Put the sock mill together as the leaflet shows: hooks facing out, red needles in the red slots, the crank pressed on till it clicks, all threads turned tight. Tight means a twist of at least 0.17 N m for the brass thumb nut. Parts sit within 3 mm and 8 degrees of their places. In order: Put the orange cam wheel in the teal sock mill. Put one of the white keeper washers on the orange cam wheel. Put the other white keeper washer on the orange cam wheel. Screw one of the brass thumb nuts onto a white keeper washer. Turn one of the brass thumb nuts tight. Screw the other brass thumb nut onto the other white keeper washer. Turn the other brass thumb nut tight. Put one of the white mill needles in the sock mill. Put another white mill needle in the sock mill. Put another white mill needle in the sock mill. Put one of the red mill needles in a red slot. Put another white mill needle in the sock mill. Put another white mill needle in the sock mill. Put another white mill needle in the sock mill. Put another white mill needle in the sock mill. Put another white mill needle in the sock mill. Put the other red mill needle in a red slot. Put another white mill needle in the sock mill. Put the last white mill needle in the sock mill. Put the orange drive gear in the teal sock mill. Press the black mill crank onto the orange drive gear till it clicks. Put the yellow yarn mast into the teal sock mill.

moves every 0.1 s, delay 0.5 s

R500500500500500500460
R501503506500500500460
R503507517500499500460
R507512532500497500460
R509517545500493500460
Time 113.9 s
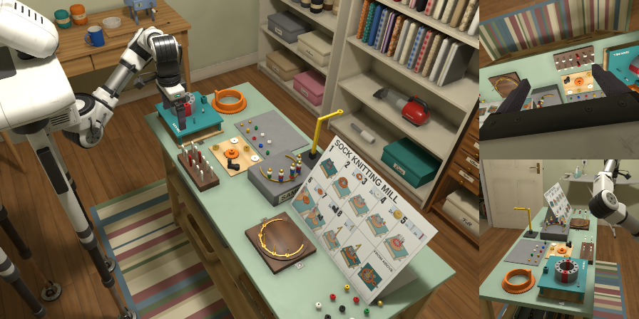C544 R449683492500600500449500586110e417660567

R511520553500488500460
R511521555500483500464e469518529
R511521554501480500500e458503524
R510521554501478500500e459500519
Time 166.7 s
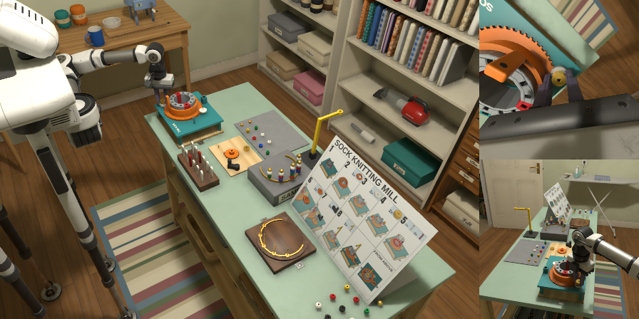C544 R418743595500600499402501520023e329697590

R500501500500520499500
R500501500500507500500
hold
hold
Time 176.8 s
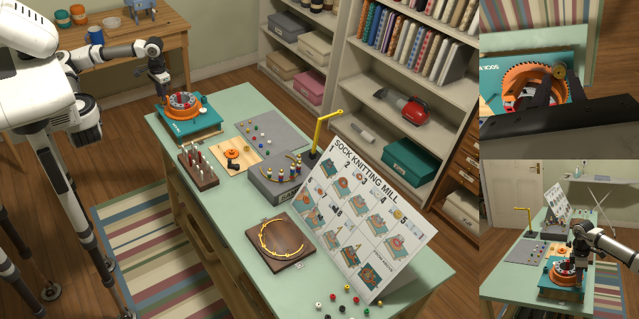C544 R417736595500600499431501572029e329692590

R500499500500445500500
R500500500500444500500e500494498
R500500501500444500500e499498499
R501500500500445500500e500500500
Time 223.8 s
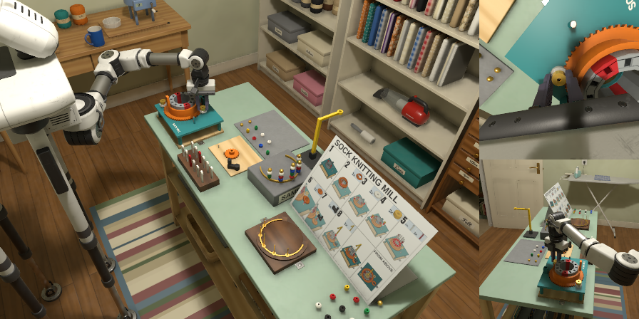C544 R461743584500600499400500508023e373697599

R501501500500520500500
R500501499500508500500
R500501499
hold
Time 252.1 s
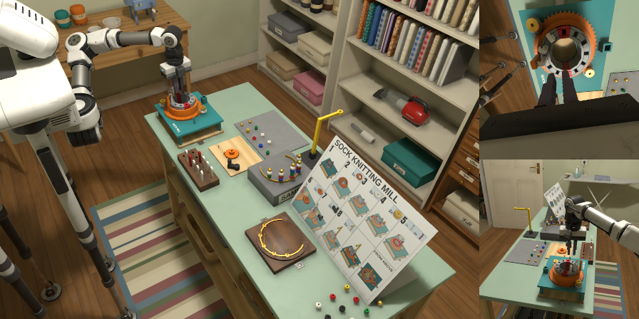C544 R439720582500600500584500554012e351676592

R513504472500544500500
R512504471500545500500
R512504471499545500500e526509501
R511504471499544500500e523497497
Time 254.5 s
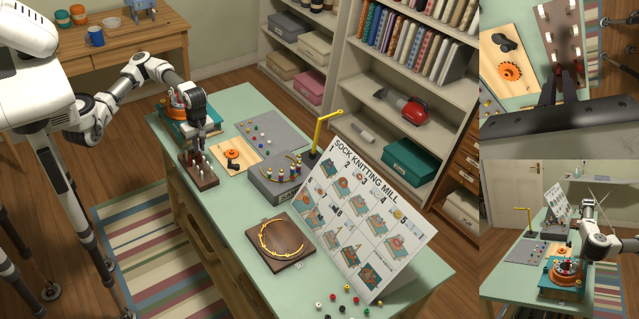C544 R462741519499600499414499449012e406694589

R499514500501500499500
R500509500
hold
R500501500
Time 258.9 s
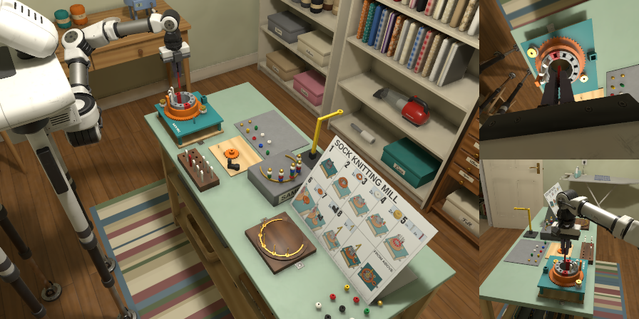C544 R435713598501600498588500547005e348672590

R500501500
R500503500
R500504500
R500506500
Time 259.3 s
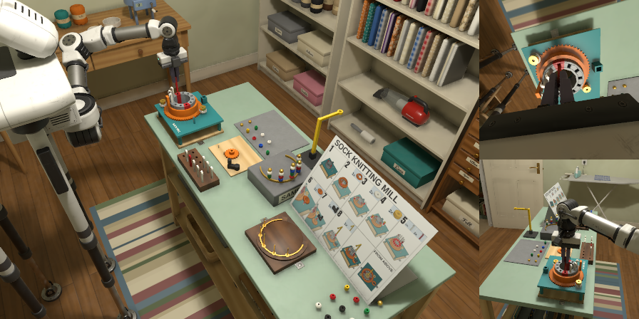C544 R433719600501600499587500550005e345675591

R500509500
R500511500
R500514500
R500517500
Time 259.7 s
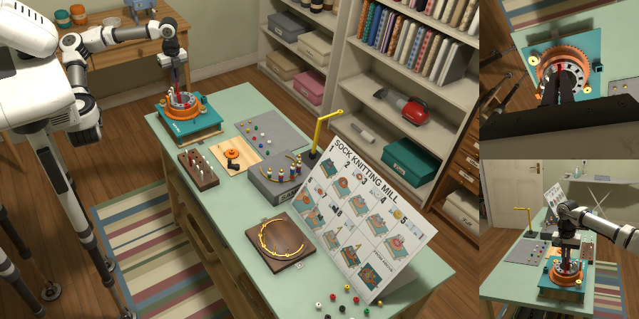C544 R433720600501600499587500550005e344675591

R500515500
R500509500
R500504500
hold
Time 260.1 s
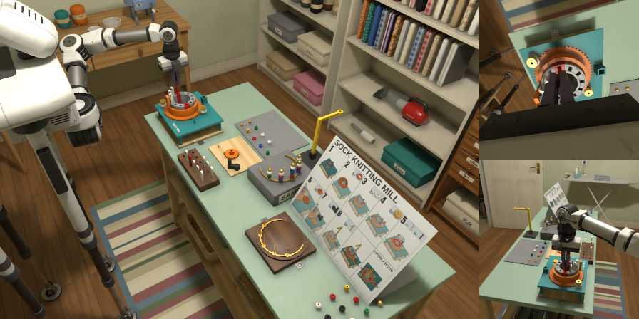C544 R433724600501600499587500550005e344677591

hold
R500501500500500501510
R500501500500500501507
hold
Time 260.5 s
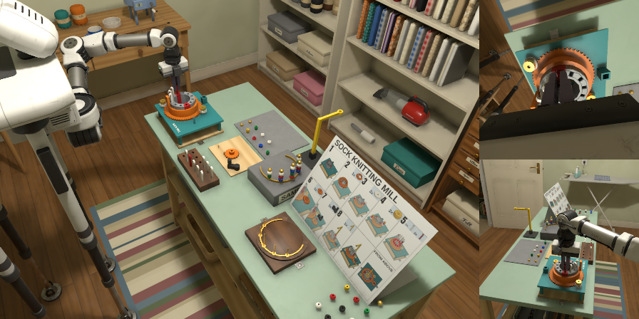C544 R433729600501600499587500550005e344679592

hold
R500494500
R500484500
R502478496500501499500
R505477491500503499500
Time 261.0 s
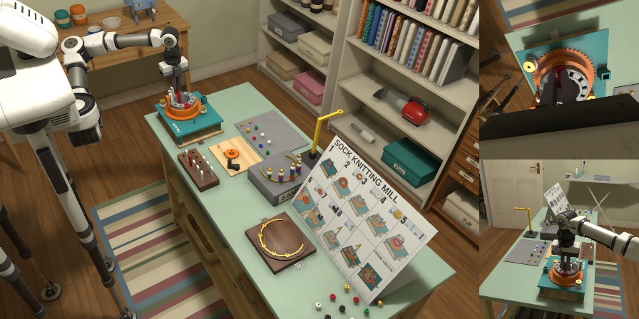C544 R433730600500600499587501550015e344679592

R509484482500510500500
R515494470500520501500
R516502465500530501500e518508507
R514506466500537500500
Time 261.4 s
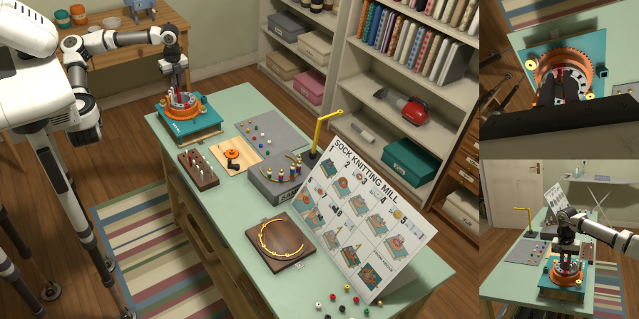C544 R433725600500600499587501550015e344678591

R512507468500541500500
R511506469500542500500
R511506469499542500500
R510507469499542500500
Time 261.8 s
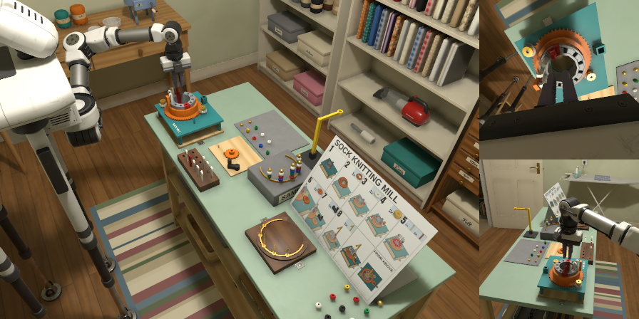C544 R438720590500600499595500530012e348675591

R509507468500542500500e518503502
R508506468500543500500e516497500
R506506468499543500500
R506506468499542500500
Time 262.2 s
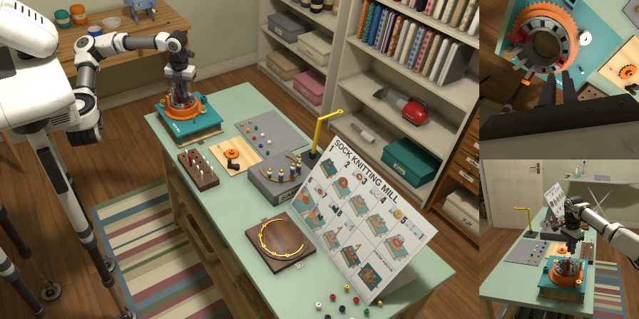C544 R443723577500600499595500470012e356680595

R505507468499542500500e522508501
R504506468500542500500e518496498
R503506468500542500500e520498498
R503506467499542500500e524507499
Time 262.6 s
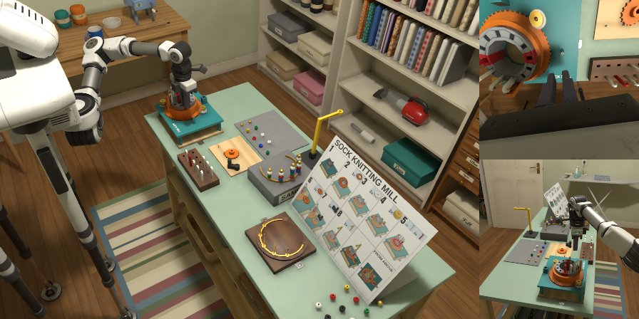C544 R447725563499600500559500419012e364682596

R503507467499542500500
R502506467499542500500
R500507465499541500500
R499509463500538500500
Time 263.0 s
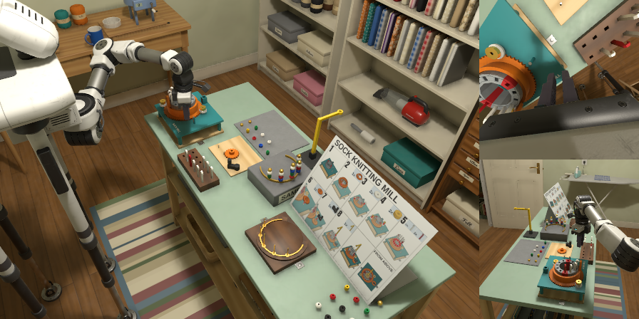C544 R449728549499600500500500400012e372684596

R498513466500529500500
R498519472499518500500
R498520481499510500500
R499516491
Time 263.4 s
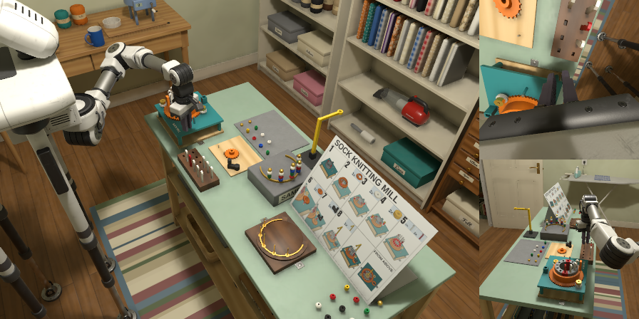C544 R450731535499600499441499420012e384687596

R500511498
hold
hold
hold
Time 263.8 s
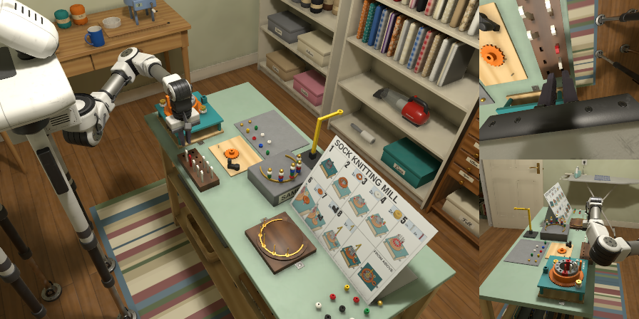C544 R449738522499600499415499447012e395692593

R500504500
R501510500500500499500
R501515501
R500516501
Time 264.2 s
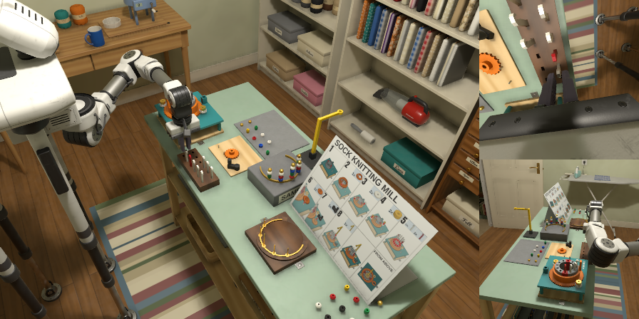C544 R449741520499600499414499449012e397694593

R500513500
R500509500
R500504500
hold
hold
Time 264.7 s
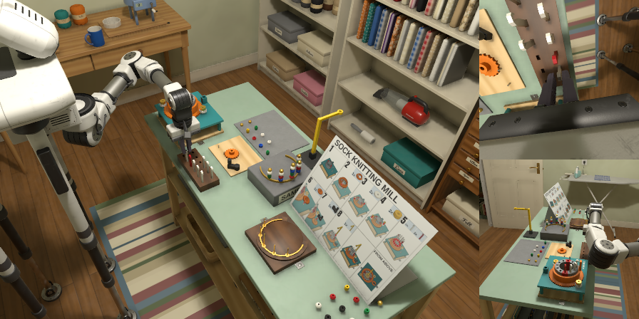C544 R449745520500600499414499449012e397696594

R500500500500500500488
hold
hold
hold
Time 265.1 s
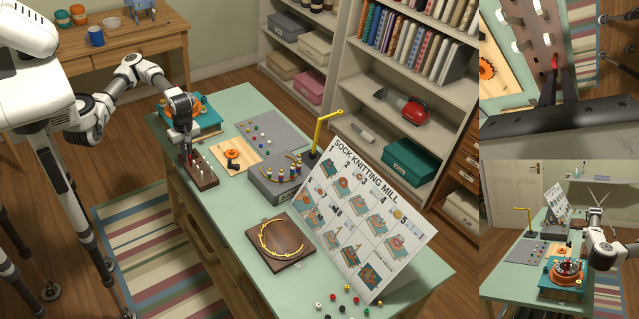C544 R449749520500600499414499449012e397698594

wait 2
R500494500
R500484499
R501472503500497500500
R502461510500492500500
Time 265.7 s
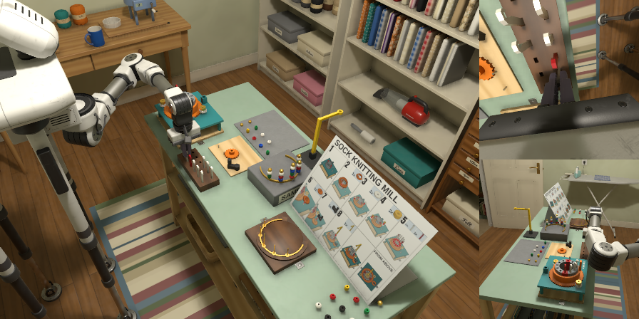C544 R449749520500600499414499449005e397698594

R502459520500484500500
R503466529500474500500e478482503
R504475535500466501500e475486504
R504481537500463500500
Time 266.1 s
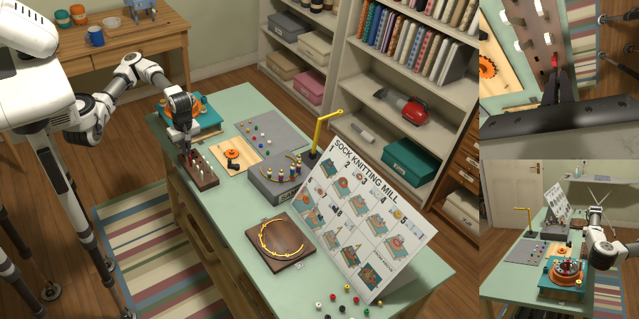C544 R449746520500600499414499449005e397696594

R502485537501462500500
R501488538501461500500
R500490538500461500500
R499492539500461500500
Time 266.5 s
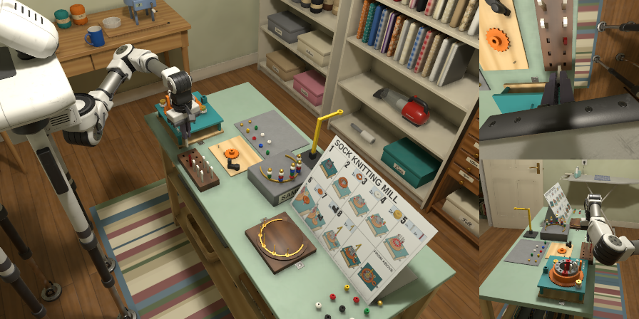C544 R450730528500600499429499430005e390688594

R498492539500461500500
R497492539501462500500
R496492538501462500500
R494492538500461500500
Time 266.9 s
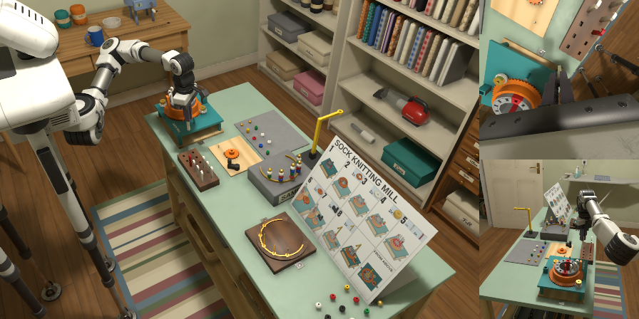C544 R451723544500600499478499403005e378682595

R493492538500461500500
R492493538501462500500
R491493538501462500500e484491495
R490492538500462500500e487504501
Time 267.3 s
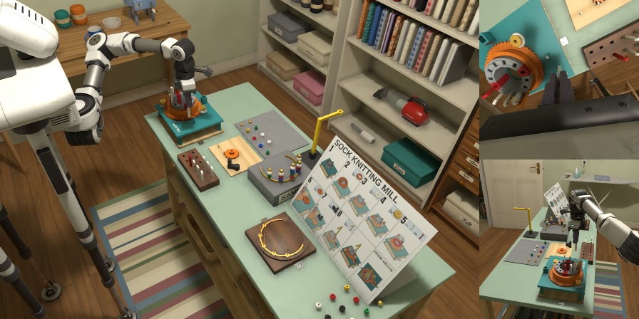C544 R450720561500600499535499406005e368676594

R488493538500465500500e488508502
R486495539500470500500e488502499
R487500535501479500500e488500498
R489509526501488500500
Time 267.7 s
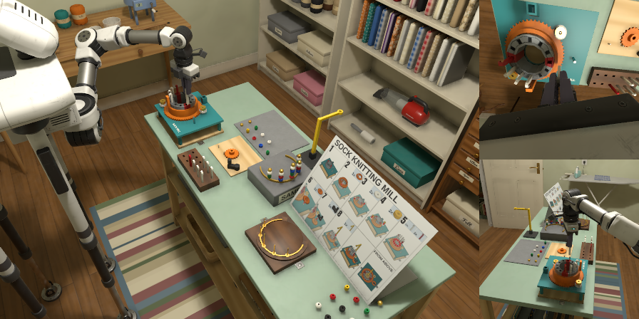C544 R447716577500600499581499441005e359671591

R493515516
R497515507500499500500
R500510501
hold
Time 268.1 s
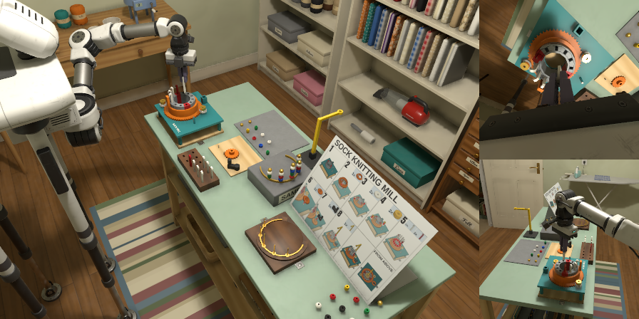C544 R442714594501600499599499489005e354672591

hold
R500500500
hold
R500501500
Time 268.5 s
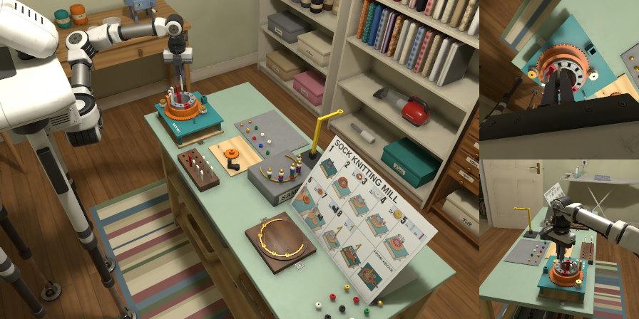C544 R439718602501600499600499500005e350674591

R500502500
R500503499
R500504499
R500507500
R500510501
R501514500
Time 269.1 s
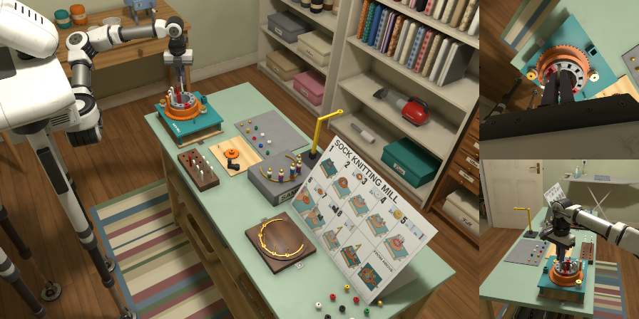C544 R439720602501600499600499500005e350675592

R500517500
R500516500
R500511500
R500506500
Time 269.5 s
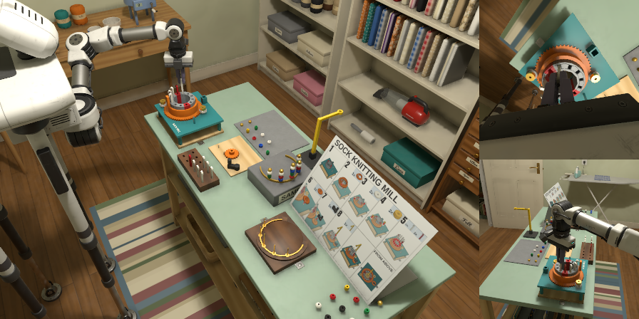C544 R439722602501600500600499500005e350675592

hold
hold
R500501500500500501510
R500501500500500501507
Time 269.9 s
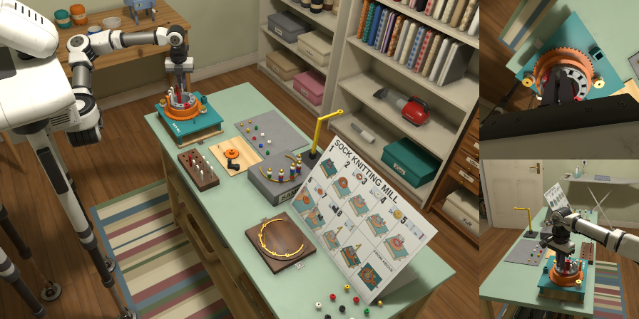C544 R439729602501600499600499500005e350678593

hold
hold
hold
hold
R500498500
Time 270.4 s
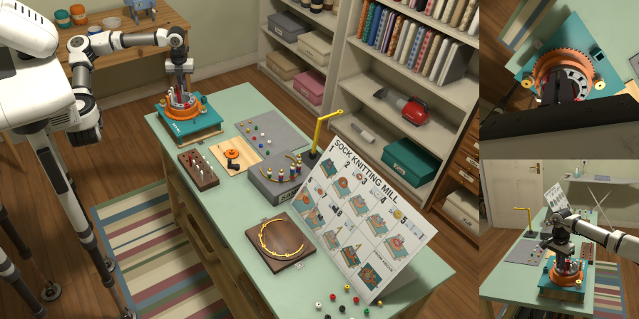C544 R439729601501600499600499500005e350679593

R500489500
R501479499
R503476492500502500500
R505480482500505500500
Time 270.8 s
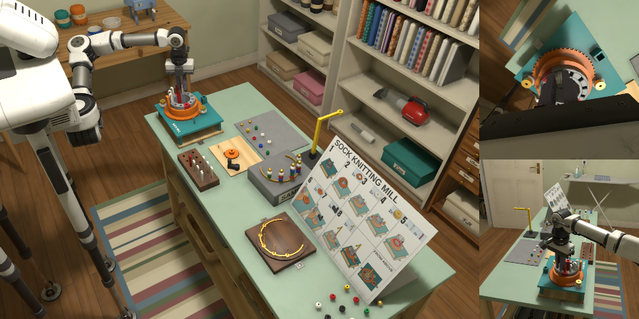C544 R439730602500600499600500500012e350679593

R509490468500514500500
R513500458500523500500
R513506456500532500500
R512507458499537500500
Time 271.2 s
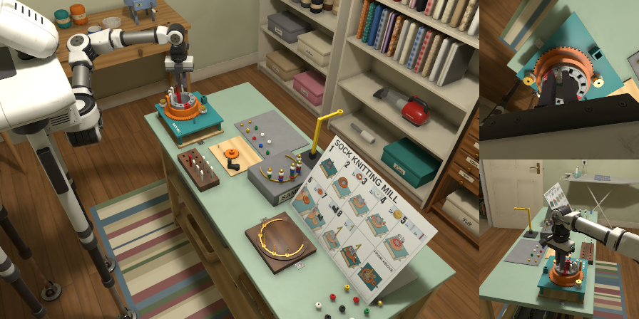C544 R439725601500600500600500500012e350677592

R512507460499539500500
R512507461499539500500e523515507
R512508461500539500500
R512508460500539500500
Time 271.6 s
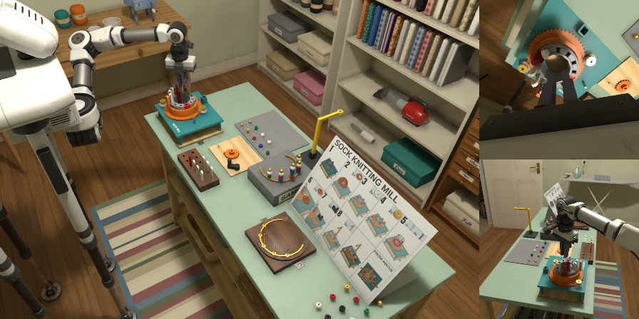C544 R443720589500600500598500480012e354674592

R511507460499539500500
R511507460499540500500
R512507460500540500500
R512507460500539500500
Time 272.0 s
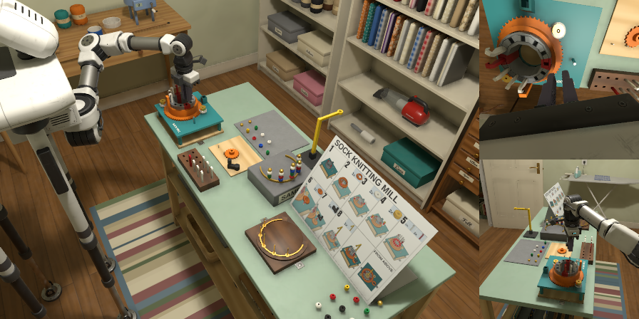C544 R448723572500600499572500430012e362679595

R511507460499539500500
R511506461499539500500e532497491
R512506461500539500500e532493489
R512507460500539500500
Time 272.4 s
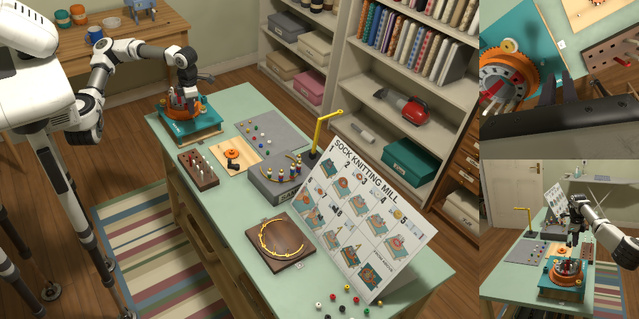C544 R453726555500600499520499402012e375683596

R512508457499536500500
R512510457499531500500
R510516463500522500500
R508521472500513500500
